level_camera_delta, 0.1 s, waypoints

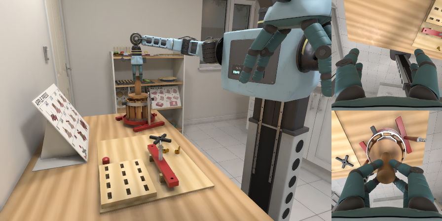R -164 160 1192, 0 100 1, -15 -1 99, 11, tips 19 -15 129, 19 12 130, -19 10 130, -19 -13 129. L 194 45 326, 0 100 0, -51 0 86, 112, tips 19 66 131, 19 -66 131, -19 -66 131, -19 66 131. Base. Camera 1212, 0 28 96, 100 0 0

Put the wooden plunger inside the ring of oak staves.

R500537501499500501489t499517491i501472483m501474485r501526485 L500500500500500500500 B501500500
